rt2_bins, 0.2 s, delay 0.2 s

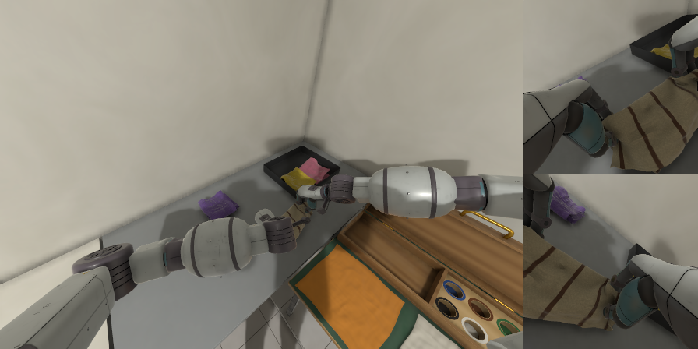R 611 -296 858, 4 -6 -100, 89 46 1, 0, tips 22 46 152, 35 62 154, 7 60 153. L 524 -114 860, 8 -15 -98, -92 -38 -2, 0, tips 20 -43 152, 30 -65 153, 7 -58 154. Base. Head -10 42. Camera 157 -15 1514, 73 -13 -67, -17 -98 0

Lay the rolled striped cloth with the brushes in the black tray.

0 128 128 130 128 128 128 255 128 128 128 128 128 128 128 128 128 128 128 130 128 128 128 255 128 128 128 128 128 128 128 128 128 128 128 128 128 128
